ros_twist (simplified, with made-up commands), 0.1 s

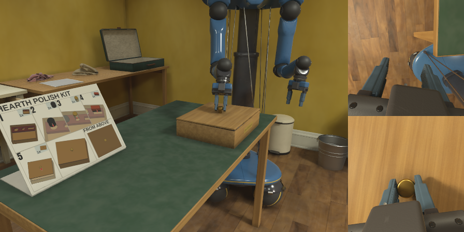R 622 -203 873, 48 -7 -87, -14 -99 0, 31. L 386 215 848, 15 -13 -98, -64 -76 0, 60. Base. Camera 1916 -271 1245, -94 -12 -31, -12 99 -1

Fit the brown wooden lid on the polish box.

right_twist: {linear: {x: -0.002, y: -0.001, z: -0.008}, angular: {x: -0.04, y: 0.03, z: -0.01}}
right_gripper: {position: 0.019}
left_twist: {linear: {x: 0.000, y: 0.000, z: 0.000}, angular: {x: 0.00, y: 0.00, z: 0.00}}
left_gripper: {position: 0.060}
cmd_vel: {linear: {x: 0.000, y: 0.000}, angular: {z: 0.00}}
